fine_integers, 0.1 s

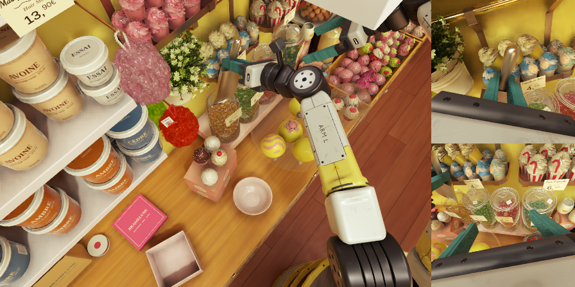R 511 -639 358, 75 2 -67, 3 -100 0, 110. L 702 -476 372, 89 -31 -34, -44 -79 -43, 16. Camera 448 10 934, 28 -38 -88, -89 -44 -9
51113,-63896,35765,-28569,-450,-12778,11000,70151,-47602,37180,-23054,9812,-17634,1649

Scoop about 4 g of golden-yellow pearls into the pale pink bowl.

51114,-63846,35788,-28564,-458,-12775,11000,70944,-46540,37447,-24527,8543,-17524,25
